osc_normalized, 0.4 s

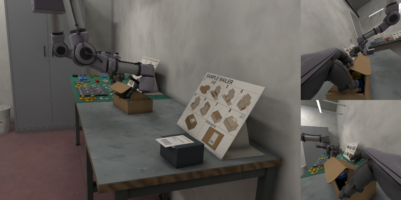R 394 -105 143, -24 76 -61, 69 57 44, 95, tips 15 -8 124, 26 102 125, 5 102 125, -11 40 66, -27 38 59. L 375 122 149, -11 -66 -75, -40 72 -57, 46, tips 15 -17 124, 23 -77 125, 5 -78 125, -11 -40 66, -27 -37 59. Base. Camera -159 -1442 420, 43 87 -23, 90 -44 3

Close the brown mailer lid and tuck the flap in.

[-0.012, 0.013, 0.036, -0.044, 0.487, -0.223, -1.00, 0.000, 0.000, 0.000, 0.000, 0.000, 0.000, 0.000, 0.000, 0.000, 0.000, 0.000, 0.000, 0.000, 0.000, 0.000, 0.000, 0.000, 0.000, 0.000, 0.000, 0.000, 0.07, 0.000, 0.000, 0.000, 0.000, 0.000, 0.000, 0.000, 0.000, 0.000, 0.000, 0.000, 0.000, 0.000, 0.000, 0.000, 0.000, 0.000, 0.000]
